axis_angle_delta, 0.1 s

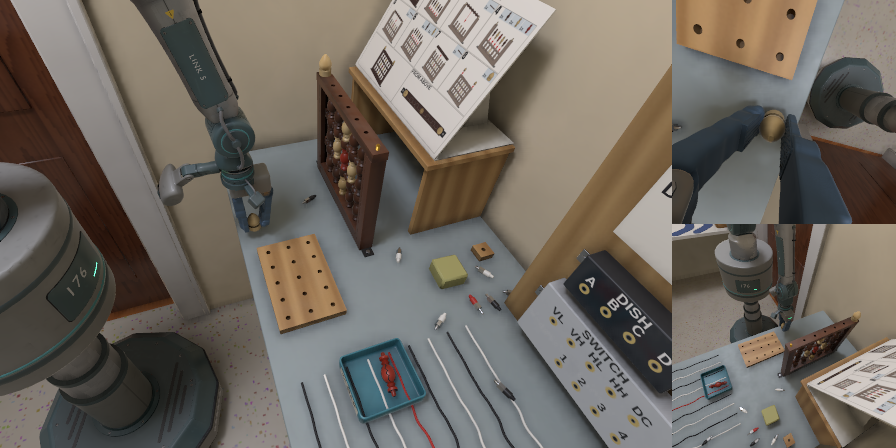R 446 167 43, -1 0 -100, -96 -29 1, 26. Camera 591 -421 690, 6 67 -74, 100 -6 4

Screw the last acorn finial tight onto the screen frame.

position: 1.4 -0.2 4.7; rotation: -0.01 0.01 1.00 5.5; gripper: 0.0
